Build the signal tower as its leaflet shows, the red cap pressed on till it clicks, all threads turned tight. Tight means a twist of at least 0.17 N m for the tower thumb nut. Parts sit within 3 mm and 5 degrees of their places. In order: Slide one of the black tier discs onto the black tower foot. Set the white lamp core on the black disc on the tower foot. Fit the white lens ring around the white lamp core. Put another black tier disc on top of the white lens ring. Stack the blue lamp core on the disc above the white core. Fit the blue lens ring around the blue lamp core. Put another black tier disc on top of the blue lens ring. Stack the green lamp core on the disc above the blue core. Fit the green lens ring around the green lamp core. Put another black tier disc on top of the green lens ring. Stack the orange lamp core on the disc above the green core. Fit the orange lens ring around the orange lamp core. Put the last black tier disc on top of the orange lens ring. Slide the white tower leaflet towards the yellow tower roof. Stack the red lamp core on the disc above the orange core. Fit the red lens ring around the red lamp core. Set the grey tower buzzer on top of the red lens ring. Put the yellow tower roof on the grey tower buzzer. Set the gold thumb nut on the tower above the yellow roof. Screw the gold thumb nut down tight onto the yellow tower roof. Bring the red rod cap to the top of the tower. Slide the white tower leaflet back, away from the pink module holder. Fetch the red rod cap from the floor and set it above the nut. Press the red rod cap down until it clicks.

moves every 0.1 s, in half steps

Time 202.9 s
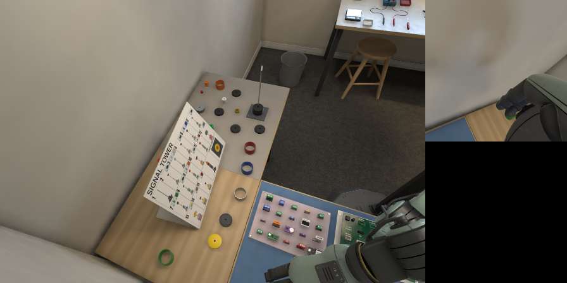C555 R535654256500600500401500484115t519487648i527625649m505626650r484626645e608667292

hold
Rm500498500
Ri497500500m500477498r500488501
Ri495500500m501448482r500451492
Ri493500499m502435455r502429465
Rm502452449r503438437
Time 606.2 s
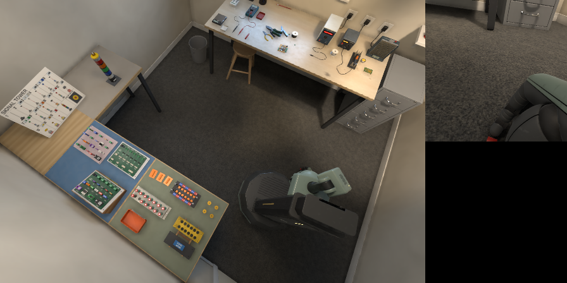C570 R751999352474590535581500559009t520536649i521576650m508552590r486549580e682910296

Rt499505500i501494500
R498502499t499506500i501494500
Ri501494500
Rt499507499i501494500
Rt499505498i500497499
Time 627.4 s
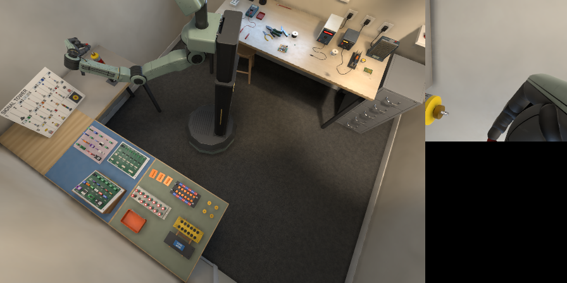C570 R292728497529544585408490537000t521541649i522568650m508553581r486550571e379745453

R502500502 B524501516
R503498504r500499500 B520501513
Rt501506498i501494498 B516501509
Rt501505498i500495498 B511501506
B506500504
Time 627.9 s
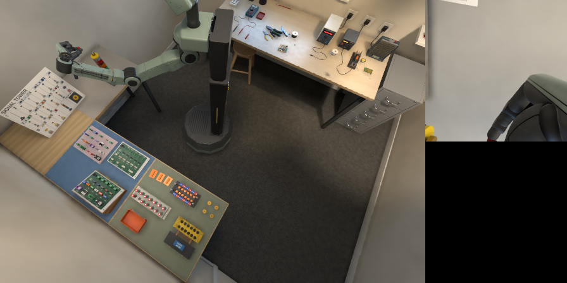C570 R282728492525544586406490533000t521541649i522567650m509553580r486550571e369745450

R504498499m500500501
hold
hold
hold
hold
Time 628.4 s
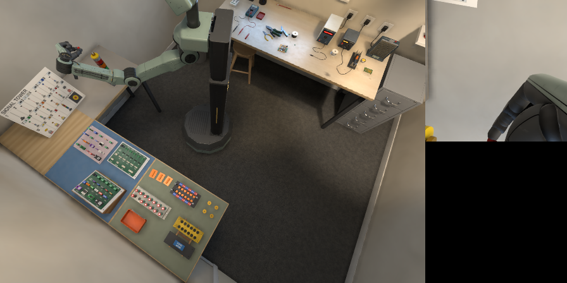C570 R282728491525544586406489533000t521541649i522568650m509553581r486550571e369745450

hold
hold
hold
hold
R504510516500500498500
R509520533
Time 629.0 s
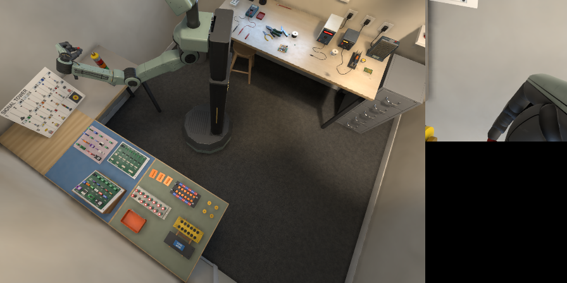C570 R282728492525544586406490533000t521541649i522568650m509553581r486550571e369746450

R511526547497500496500
R510530553497500494500
R511538549497500494500
R510542539
R506546523
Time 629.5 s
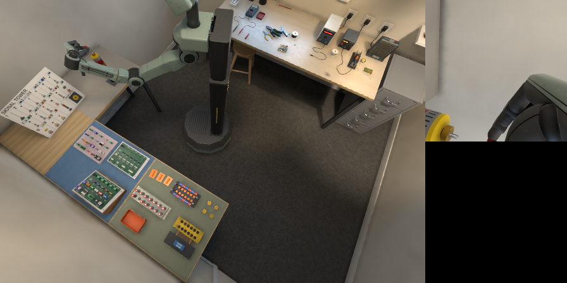C570 R285738504527545585406494533000t521541649i522568650m509553581r486550571e371756458

R501548510
R500538502
R500526500
Rt500505499
R502504500
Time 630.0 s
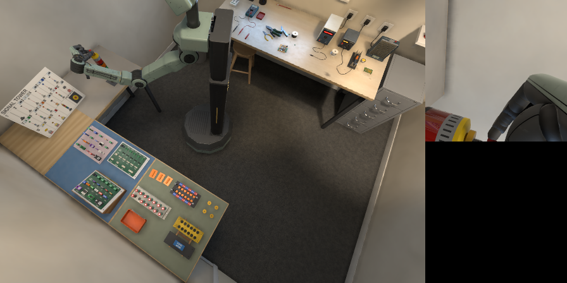C570 R285746506527545585406494533000t521541649i522568650m509553581r486550571e374761459

hold
R500500500
hold
R500502502
R501506504
R500506502
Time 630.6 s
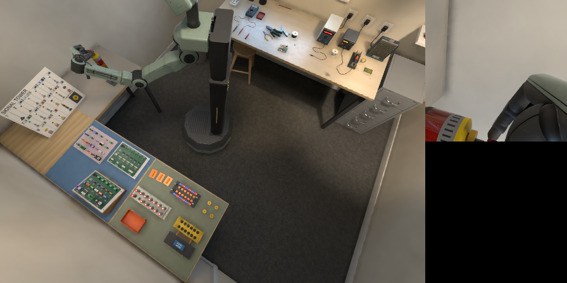C570 R286747506527545585406494533000t521541649i522567650m509553581r486550571e374761459

R500504500
hold
hold
hold
R500502500
R500504500
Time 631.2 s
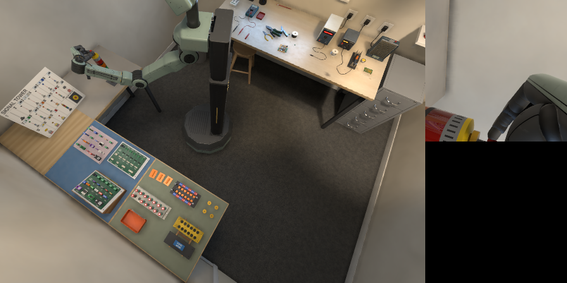C570 R286748506527545585406494533000t521541649i522567650m509553581r486550571e374762459

R500508500
R502508500
R502508500
R500506500
hold
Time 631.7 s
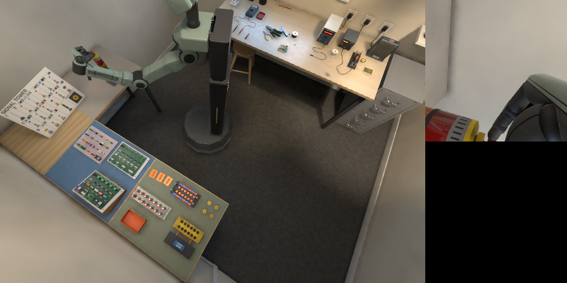C570 R286750506527545585406494533000t521542649i522567650m509553581r486550571e375763459

hold
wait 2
Rt500503499i500497499
Rt500501500i500499500
Rt500499500i500501500
hold
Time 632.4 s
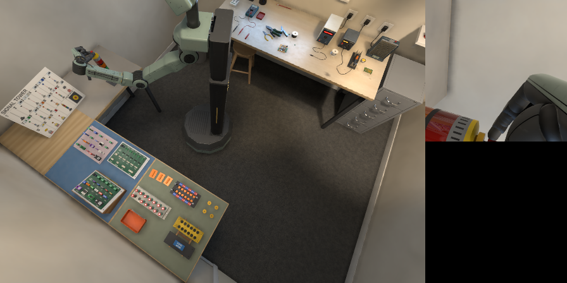C570 R286750506527545585406494533000t521541649i522568650m509553581r486550571e375763459

Rt500499500i500501500
Rt500499500i500501500
Rt500496500i499503500
Rt500493500i499509500m500500502r500499503
Rt499491500i498512500r500499505
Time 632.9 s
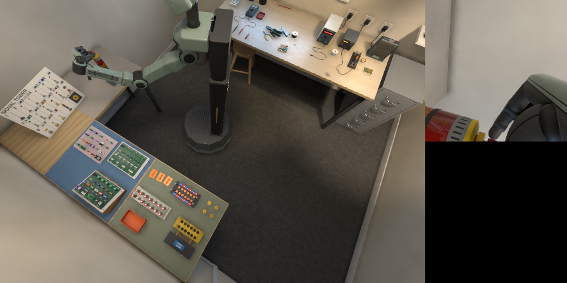C570 R286750506527545585406494533006t520537649i521571650m509553581r486549572e375763459

Rt499491500i498512500m500500503r500499506
Rm499500503r500500505
Rt500497500
Ri500501500m499500503r500500502
Rm500500503
hold
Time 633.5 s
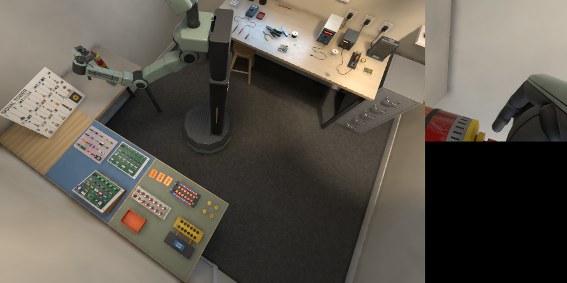C570 R286750506527545585406494533021t519528649i520584650m508553587r486548579e375763459

Rm500500502
Rm500500502
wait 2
R496494488498500500500
R492486477494498503500
R494476477485496508500
R498470484477496511500
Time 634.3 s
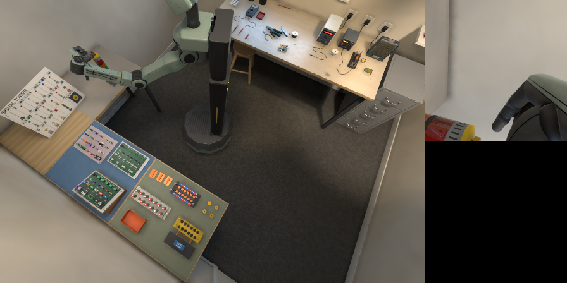C570 R284748502524550583405493532021t520528649i520584650m508553589r486548579e374760458

R501468496472496516500
R503468504470494519500
R503470508470494519500
R503474508470494517500
R505480509468494517500
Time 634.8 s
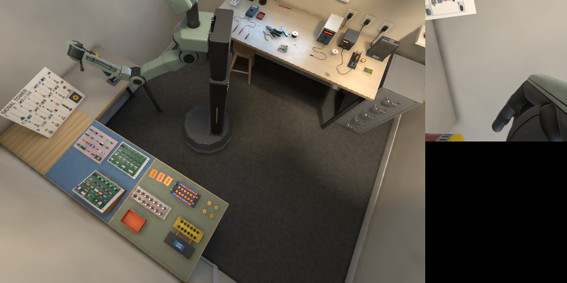C570 R284740502510573567405486529021t520528649i520584650m508553589r486548579e372758463

R508484513468492519500
R508488515468492519500
R508494515468494517500
R509498517470494517500
R507500519470494519500
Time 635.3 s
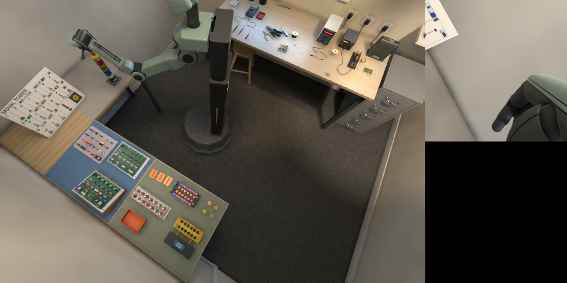C570 R286738504492590543406478528021t520528649i520584650m508553589r486548579e372760474

R509500519468494519500
R509502521468494517500
R509502521468494517500
R509502521468494519500
R509504519468492519500
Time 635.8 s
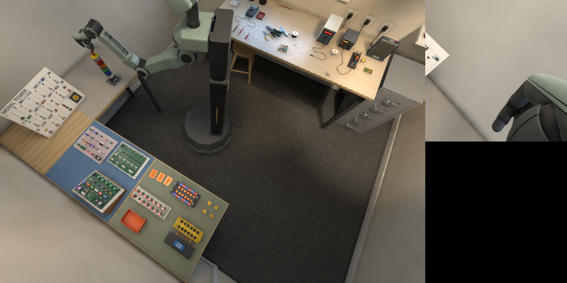C570 R287739508474595514409470530021t520528649i520584650m508553589r486548579e377766487

R509504519472494516500
R506502511483496511500
R501500504492498503500
hold
hold
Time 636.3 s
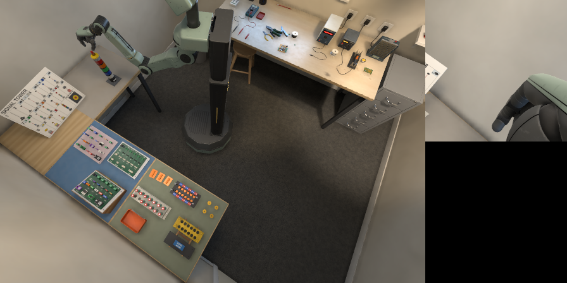C570 R288739510466594500411467531021t520528649i520584650m508553589r486548579e380769494

Ri500501500
Rt518507500i500514500m500499505r500500502
Rt547529491i499543495m498511536r500499519
Rt561553473i504568481m496561560r496530556
Rt545570454i513570468m497615538r492591556
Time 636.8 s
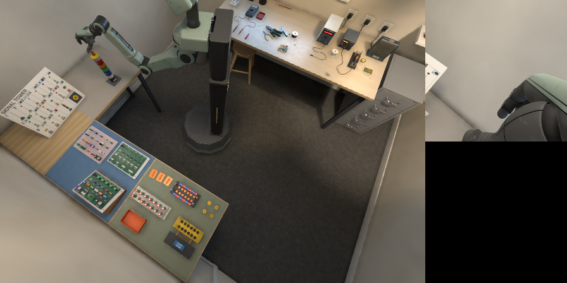C570 R288740510466594500411468531023t564552642i520624646m506564627r486548603e380769494

Rt504572446i511543475m500615501r492617523
Rt486550461i510518485r495598481
Rt488522482i505506494m501522484r499536482
Rt496502500i499491509m500500499r500508493
Rt498481513i490456529m499457520r501471518
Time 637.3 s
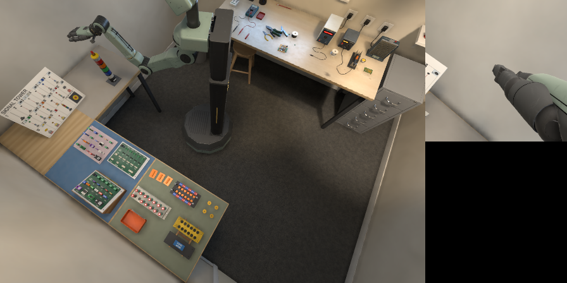C570 R288739510466594500411468531031t572622590i533668621m506676629r478665624e380769494

Rt487465517i488416533m500399507r504420515
Rt472450510i493404518m502387466r508389476
Rt461449495i499435503m503421445r508413444
Rt470463491i502468496r505461443
Rt485481496i501492498m501495485
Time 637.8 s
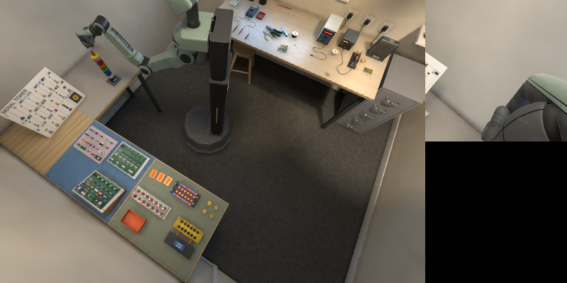C570 R288740510466594500411468531000t536560600i522566651m507553597r487549590e380769494

Rt493494497i501497499m500499493r500500491
R500502500t498498499i500498499m500500495r500500496
R502510498t497497498i500495499r500500498
R502518498i500497499
R500520498t499499499i501497499
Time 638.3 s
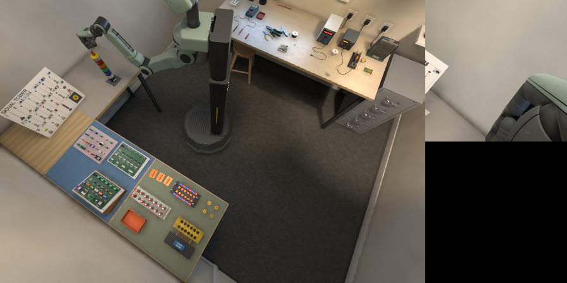C570 R288742510466594500411468531000t528553597i523559649m508553590r487548580e381770493

R500516498i500499500
R500510498i500497499
R500506500i500498500
Ri500499500
Ri500501500
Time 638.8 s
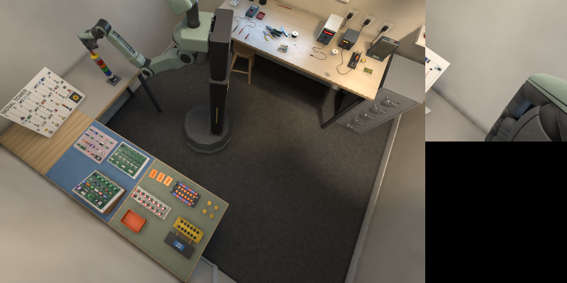C570 R288744510466594500411468531000t527553596i523557649m508553590r487548580e382772493

hold
Ri500501500
hold
R500504500
R500508500
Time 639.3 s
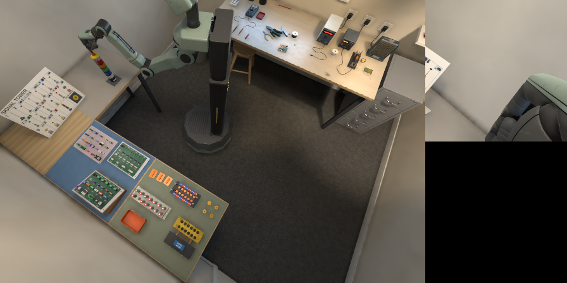C570 R288744510466594500411468531000t527553596i523558649m508553590r487548580e382772493

R502510500
R502510500
R500510500i499504501
R498514500i499503501
R498516500i499503501
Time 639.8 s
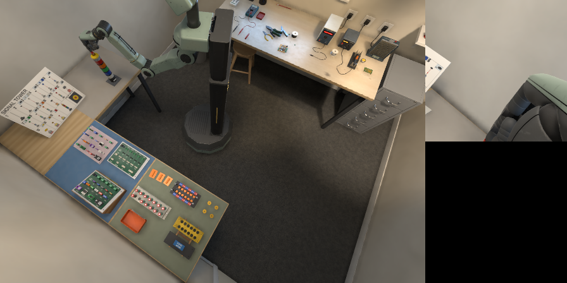C570 R288746510465594500411467531000t527553596i523561650m508553590r487548580e383774493

Ri501496499
R498514500i501495499
Ri501494498
hold
hold
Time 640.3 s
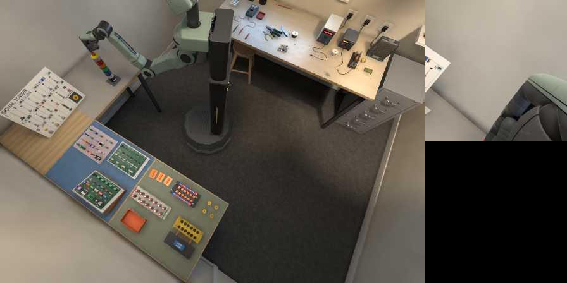C570 R288746510465594500411466531000t527553596i523560650m508553590r487548580e384774493

Ri501495498
Ri501492497
R500516500
R500520498
R500522498i501491497
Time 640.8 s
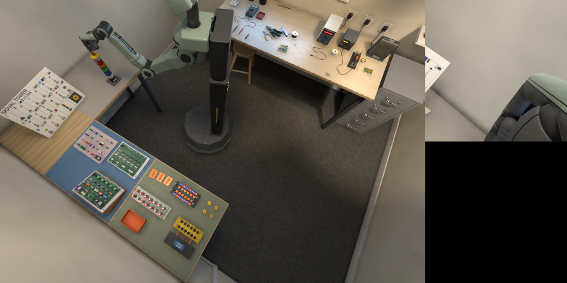C570 R288746510464593500411466531000t527553596i523560649m508553590r487548580e384775493

R500526498
R500528498i501492497
R500530500
Ri502492496
Ri502491496
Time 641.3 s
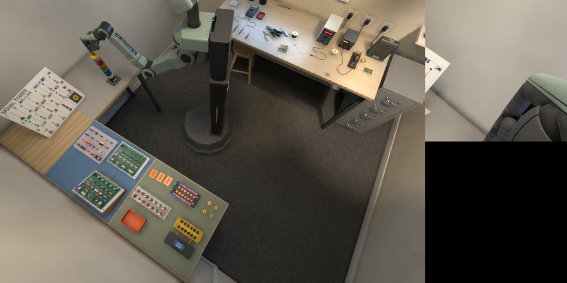C570 R289747510463593500412465531000t527553596i523561650m508553590r487548580e385775492

Ri502489496
R498530498i502487495
Ri502486494
Ri502485494
Ri503483493
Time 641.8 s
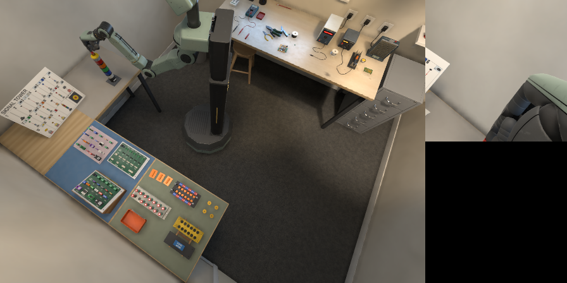C570 R289747510463593500412465531000t527553596i523561650m508553590r487548580e385775492

Ri503482493
hold
R499534496i502482492
R500538498i503485493
R500540498i503483493
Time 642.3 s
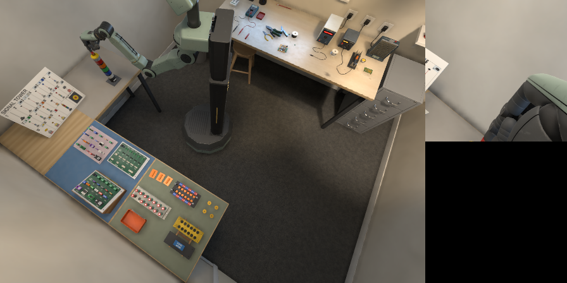C570 R289747510463593500412464532000t527553596i525561650m508553590r487548580e385776493

R499544492i500486494
R499546494i500486494
Ri500483493
R495546497i501483493
hold
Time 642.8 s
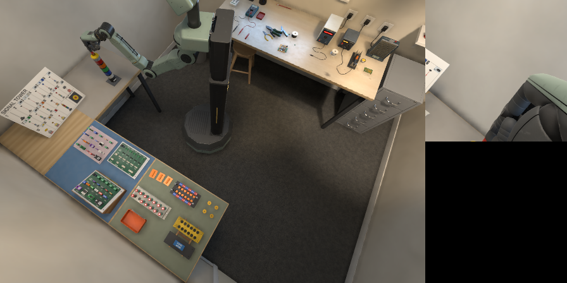C570 R289747509462592500412464531000t527553596i522562650m508553590r487548580e385776492

hold
Ri502484494
hold
hold
Ri503483493
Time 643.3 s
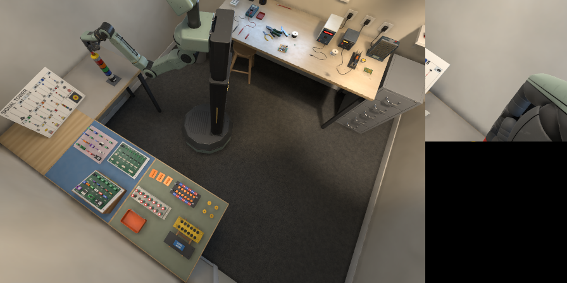C570 R289747509462592500412464531000t527553596i522562650m508553590r487548580e385776492

Ri503482492
hold
Ri503483493
Ri503482493
hold
Ri503482493
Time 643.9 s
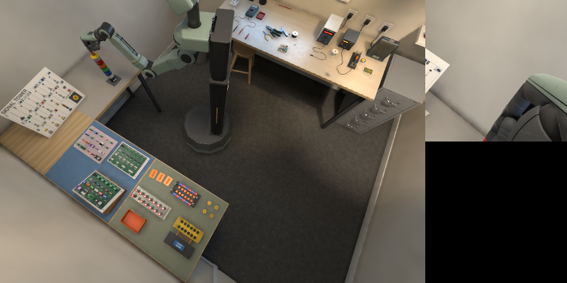C570 R289747509462592501412464531000t527553596i522562650m508553590r487548580e385776492

Ri503483493
hold
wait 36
R500546498
hold
R500546498
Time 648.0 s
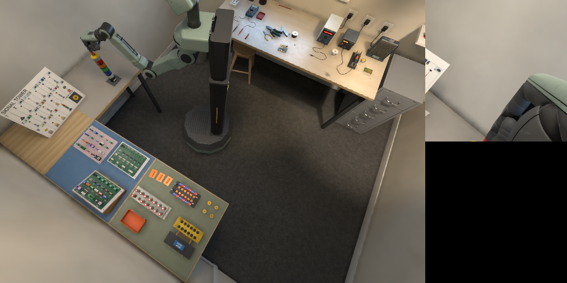C570 R289747509462592501412464531000t527553596i522563650m508553590r487548580e385777492

hold
R498546498
hold
R498544498
R496538499
R494530501
R494520501
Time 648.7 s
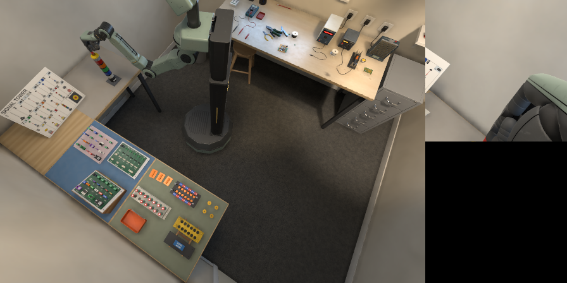C570 R289747509463593500412465531000t527553596i522562650m508553590r487548580e385776492

R494510501i503482493
R496502501i503483493
R500496500i503484493
R500490500i503488494
R498484500i500498500
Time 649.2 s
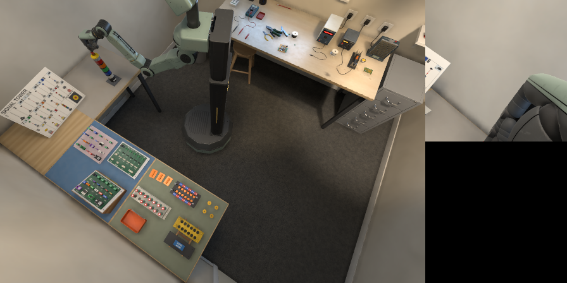C570 R288744510466594500411467531000t527552597i525545644m508553590r487548580e383773493

R500490500i499506503
Ri499507504
R500500500i499505502
Ri499504501
R500498500i499502501
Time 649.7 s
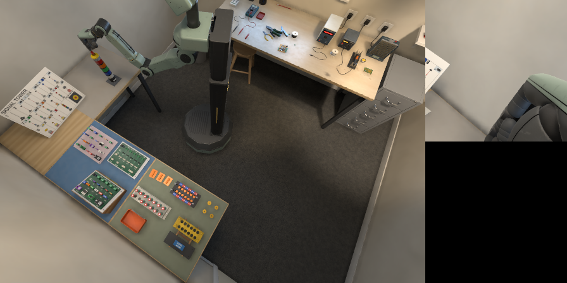C570 R288744510466594500411468531000t527552597i524555648m508553590r487548580e382772493

R500492500
R500484502i500502501
R500482502
R500484502
R500492500
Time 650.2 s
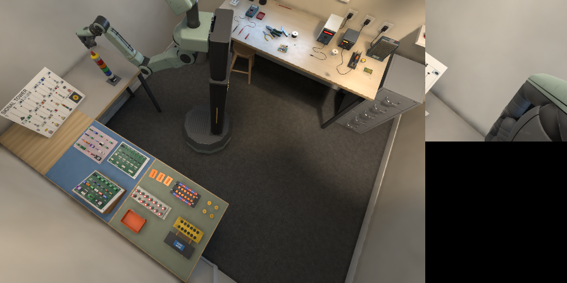C570 R288739510466594500411468531000t527553596i523557649m508553590r487548580e380769494

R500498500
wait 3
Rt499500509i498510503
Rt497491533i496532505
Rt494464551i496550503
Rt494442542i498557497
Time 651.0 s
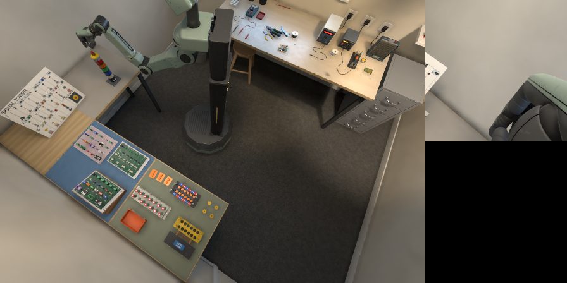C570 R288739510466594500411468531004t524545628i520583654m508553590r487548580e380769494

Rt495443520i499542495
Rt498467502
Rt499485497
hold
Rt500497499
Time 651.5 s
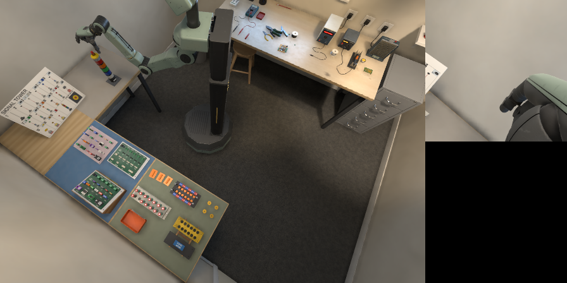C570 R288739510466594500411468531081t520488648i519625648m508553590r487548580e380769494

Rt500505501i500494502
R496506499499500490500t500510502i500489502
R494512499495500479500t500512501i500487501
R492512499492500473500t500512500i500488500
R492514499492500471500t500511500i500490500
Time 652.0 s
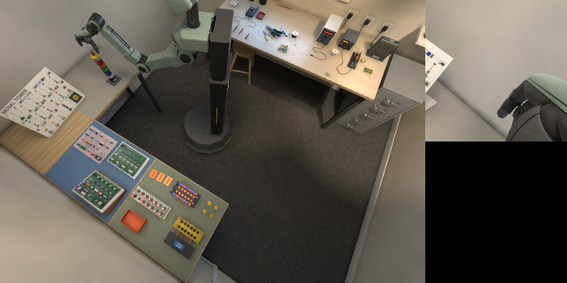C570 R287742510479598496407481532063t520500649i519611650m508553590r487548580e377763494

R493514497492500473500t500511500i500490500
R493512497492500475500t500511500i500489500
R496508499495500482500t500511500i500489500
Rt500511500i500489500
Rt500510500i500489500
